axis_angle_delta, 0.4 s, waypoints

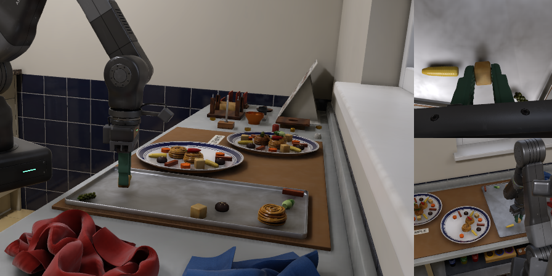R 439 123 44, 0 0 -100, 64 -77 0, 21. Base. Camera 1138 -518 356, -59 78 -22, 79 61 6

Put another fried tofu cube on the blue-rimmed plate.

position: -3.6 6.4 3.7; rotation: 0.00 0.00 1.00 18.9; gripper: 2.0
base: 0.0 0.0 0.0
